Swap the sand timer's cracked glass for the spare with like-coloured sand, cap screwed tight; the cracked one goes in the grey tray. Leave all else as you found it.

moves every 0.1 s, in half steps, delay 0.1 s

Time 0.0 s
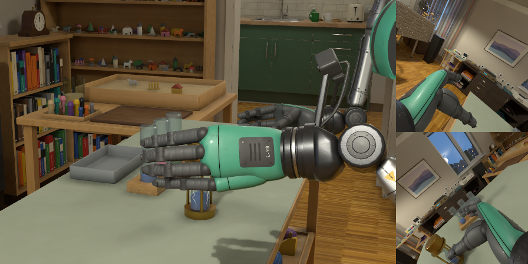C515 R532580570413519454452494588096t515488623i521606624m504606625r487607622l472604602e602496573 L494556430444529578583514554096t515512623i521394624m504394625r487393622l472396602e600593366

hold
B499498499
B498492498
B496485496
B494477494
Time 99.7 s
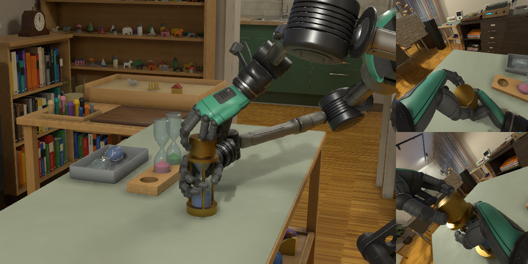C515 R502604539519520404402495479021t516529622i521581626m506548625r487563621l473574609e593583622 L501583547481592533587501549062t515492625i523415626m506415626r490460566l479461559e541519461

hold
hold
R500500500500500500500 Lt500496500i500504500m501505500
R500500498498500500500
Lt500496500i500504500m500505500
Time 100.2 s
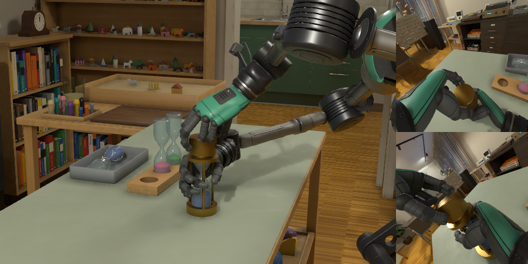C515 R502604539519519404402494479021t516529622i521581626m506548625r487563621l473574609e593583622 L501583547481592533587500549057t515490625i523417626m506418626r490460566l479461559e541519462

Lt500496500i500505500m500506500
R500502500500500500500 Lt500496500i500505500m500506500
L500500498500504500500t500501500i500505500m500500499
R500500500500498500500 L500500500500518498500t500496500i500501500m500502499
R500500500500496500500 L498502500500538498500t500488499i500504499m500506498r500500498l500500498
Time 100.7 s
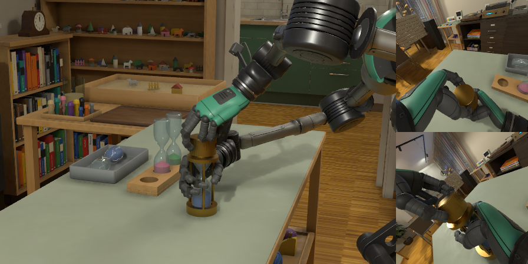C515 R502604539519519404402494479021t517529622i521581626m506548625r487563621l473574609e593583622 L500583546481592533587501549053t515489625i524421626m506421626r490460566l479461559e541519461

R500502498500492500500 L497500497500566498500t501481497i499508498m500510498r500500497e501500431
R502500498500490498500 L495500497500588500500t501481497i499509499m500510498l501500497
R502500500500490498500 L494500499500588500500t500481497i499511499m500512498r500500497e507504432
R502500500500492500500 L494500499500580498500r500500497l501499498
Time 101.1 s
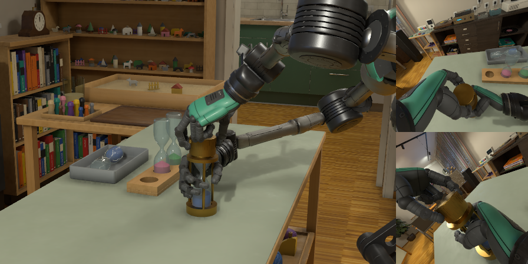C515 R503604539525519405404495474021t517529622i521581626m506548625r487563621l473574609e591583621 L500584547501593537600500497050t516486624i524421625m507421625r490460563l479461557e542520445

R500500500500492500500 L494502501500574498500l500500498e503512468
R500502500500492500500 L494500501500570498500r500500497l500500498
R500500500500492500500 L494500501500566498500
R500500500500492498500 L496500501502566498500r500499497l500499498e492556500
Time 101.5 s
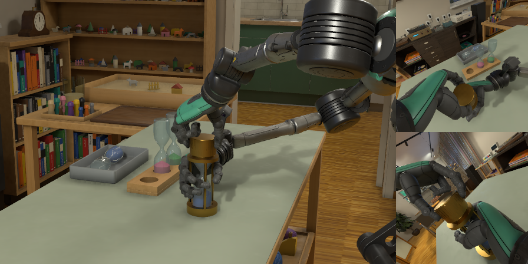C515 R503604539529519406405494469021t517529622i521581626m506548625r487563621l473574609e589583621 L500583547518593532587500451050t516486624i524422625m507421625r490460560l479460555e542523441

R500502500500492498500 L496500501502568498500
R500502500500492500500 L495500503500576498500
R500502502500492500500 L495500505498582498500r500499498l500499498
R502502502500490500500 L495500505500580498500
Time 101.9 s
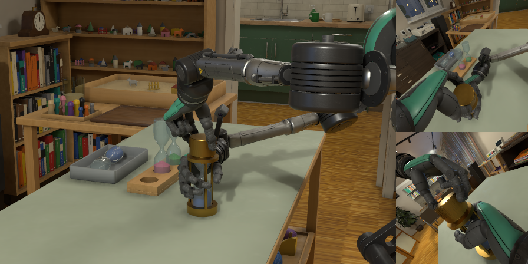C515 R504604539534519408407494464021t517529622i521581626m506548625r487563621l473574609e587583619 L499583547532593519551500414050t516487625i524422625m507421625r490459558l478459553e540536445

R502502500500492500500 L497498505500576498500
R500502500500494500500 L500498502500554500500m499511498r500498499
L500498500500524500500
L498498498498506500500
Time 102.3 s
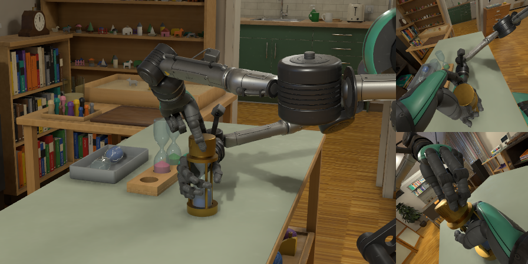C515 R504604540539519410409494459020t517529622i521581626m506548625r487563621l473574609e585583618 L499583547538593501502501400050t516487625i524422626m507421625r490458556l478459551e540542466

hold
L498498500
hold
Lt500482497i499509499m500510498
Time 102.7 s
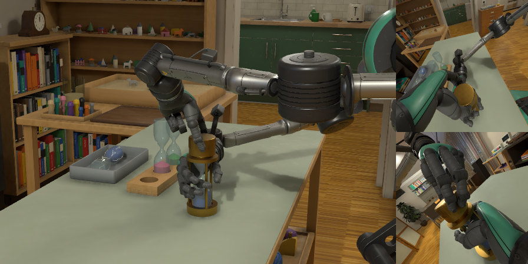C515 R504604539539519410409494459020t517529622i521581626m506548625r487563621l473574609e585583618 L499583547538593500499500400050t515487625i524422626m506421625r490457556l478459551e540542468

L498498500500496500500t500491499i499504499m500505499
L500498500500490500500t500501500i500499500m500500501
R500502500500502498500 L500498498498476502500m500499500e495492452
R500502500500506498500 L501500496498458502500t500501500i500498500m500498500
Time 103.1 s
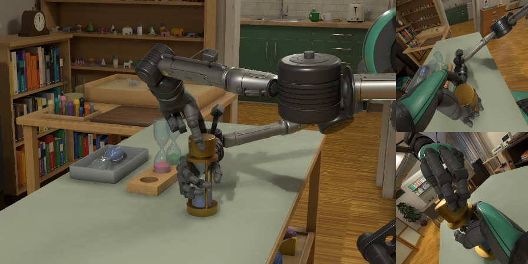C515 R504604540539519410409494459020t517529622i521581626m506548625r487563621l473574609e585583618 L499583547538593501502501400052t515488624i524421625m506421626r490457556l478459551e540542466

R498500500500508500500 L501500494500438500500t500501500i500498500m500498499
R498500500500508500500 L504502493500422500500t500503500i500497500m500497500e506460401
R498500500498508500500 L504500493500420500500i500497500m500497500e511428423
R498500500498508500500 L505500495502428500500
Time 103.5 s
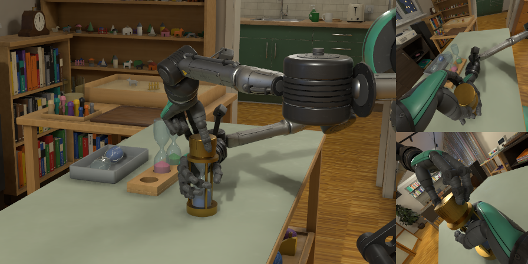C515 R504604540534519408407494464021t517529622i521581626m506548625r487563621l473574609e588583619 L499583546532593518551499414058t515490625i524418626m506418626r490457556l478459551e540533444

R498500498500506500500 L506500499502436500500r500501501l500501501
R498500498500506498500 L504502499500440500500r500501502l501502503
R498500500500506498500 L503500497500440500500t500499500r500502506l501502505
R500500500500506500500 L505500497500440500500r500501504e510452519
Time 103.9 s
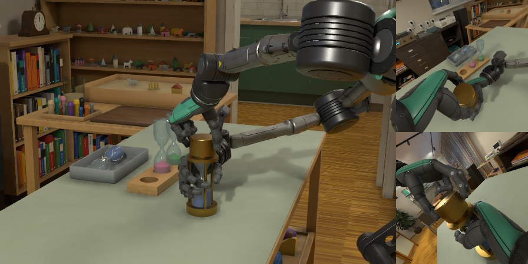C515 R503604539530519406405494469021t517529622i521581626m506547625r487563621l473574609e589583620 L500584546520593532585500447060t515491625i524416625m506416626r490458557l478460553e544516443

R498500500500506500500 L506498499500440500500r500502506e497496514
R498500498500508500500 L504498501500432500500r500501505l500500502e492520519
R498500498500510500500 L502496500500414500500
R498500500500508498500 L505498503500404502500l500500502e494494581
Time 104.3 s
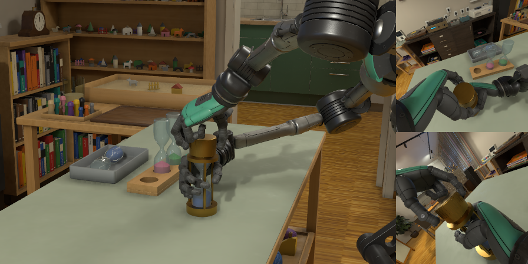C515 R503604539525519405404494473020t517529622i521581626m506547625r487563621l473574609e591584621 L500584546506593537599500485059t515491625i524416625m506416626r491460563l479461556e543516445

R500500500500508498500 L507498504499410504500r500500501
R500500500500506500500 L505498503500432502500l500500502
R498500500500504500500 L502500500500464500500e502498544
L500500500
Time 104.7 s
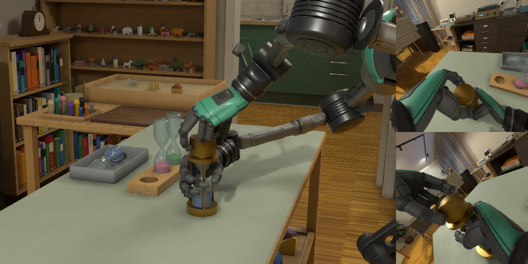C515 R503604539520519404402494479021t516529622i521581626m506548625r487563621l473574609e593584622 L501584547482592534589501545059t515491625i524416625m506416626r490460566l478461558e542516461

hold
hold
R500502498 Lt500496500i500504500m500505500
L502500502i500505500
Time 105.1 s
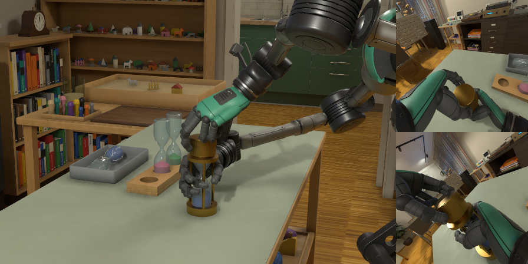C515 R502604539519519404402494480021t517529622i521581626m506547625r487563621l473574609e593584622 L501584547481592533587501550058t515490625i524417625m506417626r490460566l478461559e543515463

Lt500495500i500505500m500505500
Lt500501500i500505500m500501500
Lt501496500i499502500m500503499
R500502500500498500500 L500500500500504500500t501489499i499505499m500506498r500500498l501500498
L500500500500520498500t502481498i499508499m500509498r500500497
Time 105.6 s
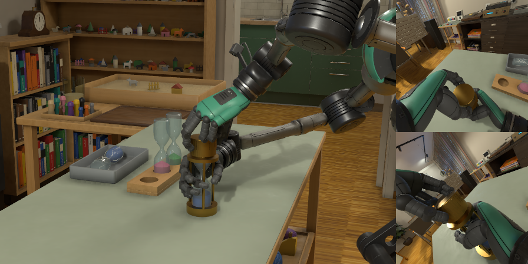C515 R502604539519519404402494480021t517529622i521581626m506548625r487563621l473574609e593584621 L501584547481592533587500550053t515488625i524420626m506420625r490460566l478461559e543515463

R500500498500496500500 L498500500500538498500t501481497i499509499m500509498l501499497
R500500498500492500500 L494500499500566498500t501481497i499511499m500511498r500500497
R500502498498490500500 L494502499500588498500r500500497l501500498e502506418
R500502500498490498500 L494502499500586500500l500500498
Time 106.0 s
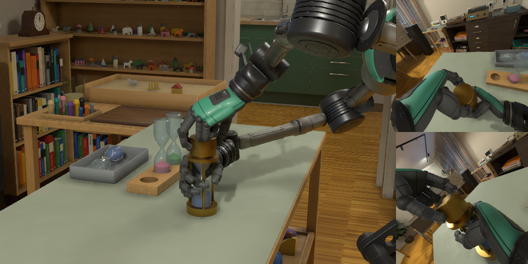C515 R503604539522519404403493476021t517529622i521581626m506547625r487563621l473574609e592584621 L500584547495593537599500514050t515486624i524421625m506421625r491460562l479460556e542516450

R500500500500490498500t500506500m500487492l500499500 L496502499500576498500r499500497l500500498e506500454
R500502500500492500500m500488493 L496502501500570498500
R500502500500492500500 L495502503500566498500t501481497r500499497l500499498
R500502500500492498500 L496502501500562498500
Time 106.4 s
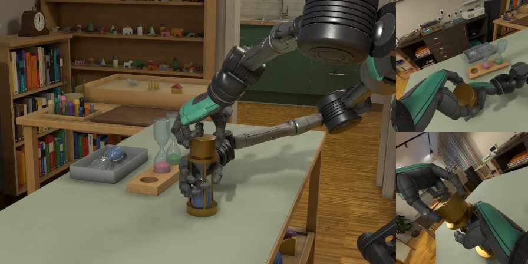C515 R503604539528518406405493471022t517528623i521581626m504548625r487563621l473574609e590584620 L500583547515593534591500459050t515486624i524421625m507421625r490460559l479460554e543519442

R500502500500492498500 L496502501500562498500
R500502500500492498500 L495502503500564498500r499499498l500499498
R500502500502492498500 L497500503500572500500
R500504500502490498500 L497500505500580500500e489562559
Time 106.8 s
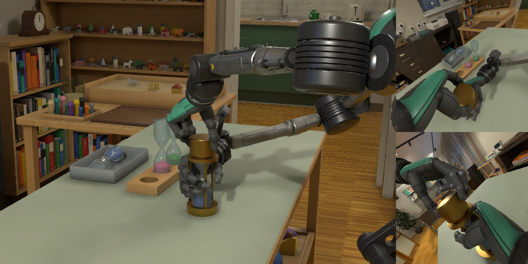C515 R504604539533518407406493466022t517528623i521581626m503548625r487563621l473574609e588584619 L499583547530593523562500422050t515486624i524421625m507421625r490459557l478459552e540534444

R500504500500490498500 L497500505500582498500r500498499
R500504500500492498500 L497500505500578500500
R500504500500492498500t499508499l500499500 L497498505500566500500
L500498502500538500500
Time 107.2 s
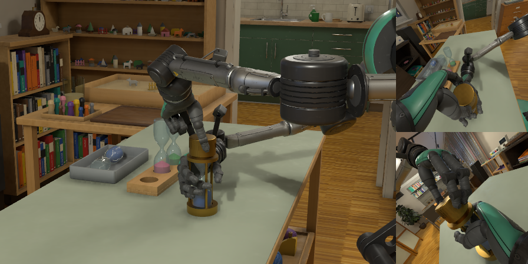C515 R504604540538518409408493461022t517528623i521581626m503548625r487563621l473574609e586584618 L499584547537593504509500400050t515487624i524422625m507421625r490457556l478458551e539542465

hold
hold
hold
hold
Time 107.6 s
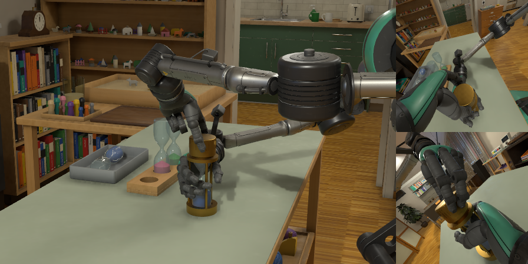C515 R504604540539518410409493459022t516528623i521581626m503547625r487563621l473573609e586584618 L499584547538593500499501400050t514487624i524422625m507421625r490457556l478458551e540542468

hold
L498496498
hold
hold
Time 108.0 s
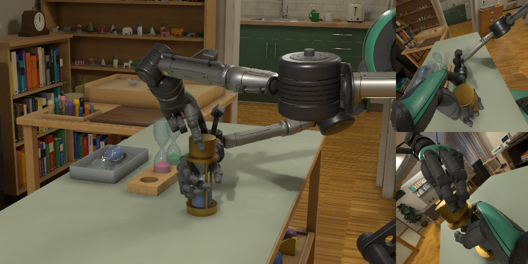C515 R504604540539518410409493459022t516528623i521581626m503548625r487563621l473573609e586584618 L499583547537593500499501400050t514487624i524422625m507421625r490457556l478458551e540542468

hold
L498498500498494500500t501487499i500506500m500507499
R500504500500500500500 L498498498498486500500t500497500i500501500m500502500
R500504498500502500500 L499498496500468500500t500501500i500499500m500499500e493490441
R500504498500506498500 L501500494500450502500t501501500i499499500m500499500
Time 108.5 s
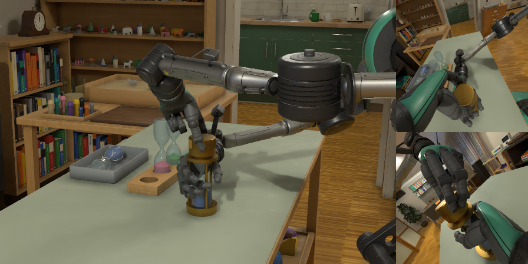C515 R504604540539518410409493459022t516528623i521581626m503548625r487563621l473573609e586584618 L499583547538593502504500400051t513487625i524421626m507421626r490457556l478458551e539542465

R498504498500508498500e508494510 L502502492498432502500t501502500i499498500m500498500
R498504498500508498500 L503502495500418502500t501502500i500498500m500498500e508446410
R500504498500508498500t499508499i500499500l500499500 L505502495502420500500t500503500i500497500m500497500
R500504498500508500500 L505500495502430500500i500497500r500501501l500500501e516414467
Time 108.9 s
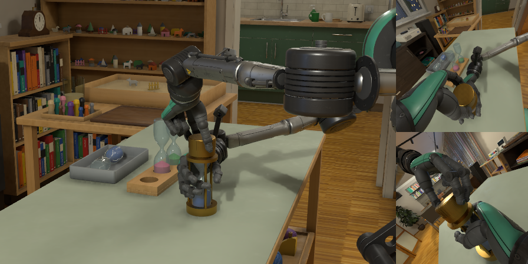C515 R503604540534518408407493465022t516528623i521581626m503547625r487563621l473573609e588583620 L499583547530593521556500417057t514490625i524419626m507418626r490457556l478458551e541531443

R500504498500506500500 L503500497500436500500l500501501
R498504500500506498500e504502501 L503500497500440498500t501500500r500501502e522400519
R498504498500506498500 L505500497500442498500t501499500r500502506l501502503e519426525
R498504498500506498500 L503500497500442500500r500501504l501502504e509468516
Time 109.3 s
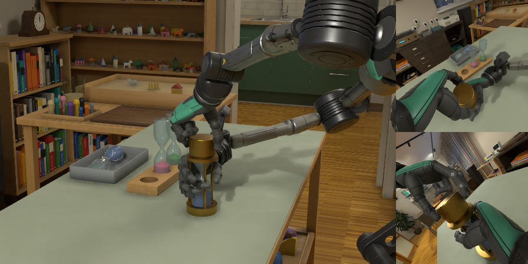C515 R503604540529518406405493469021t516528623i521581626m503547625r487563621l472572609e590583620 L500584547518593533587500451060t514491625i524416626m507416626r490458557l478459552e545512445

R498504498500506498500 L502500498500442500500e496506507
R498504498500506498500 L502498500500430500500r500500502l501501503
R498504498500508500500 L504498501500412502500l500500502
R500504498500510500500 L505496503500408502500r500500502
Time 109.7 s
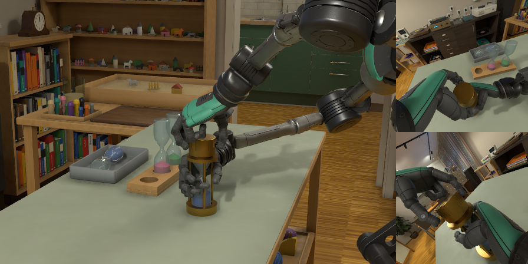C515 R503604539524519405404494474021t516528623i521581626m503547625r487563621l472572609e591583621 L500584546501593538600499498060t515491625i524416626m507416626r490459562l479461556e544512452

R500504498500510498500 L505498505500416502500r500500502l500500501
L503500503500442502500r500500502l500500502e504498564
L502500500500474500500r500500502
Lr500500502
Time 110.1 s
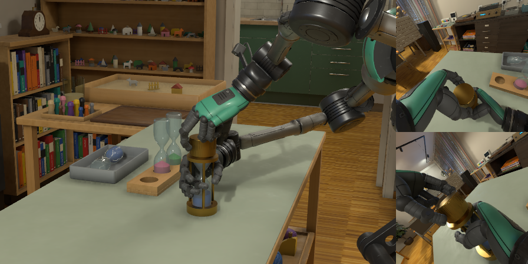C515 R502604539519518404402493479021t515528623i521581626m503547625r487563621l472572609e593583622 L501583547481592533588501547060t515491625i524416626m507416626r490459564l478461558e544511464

hold
hold
Ll501500501
hold
L498502500
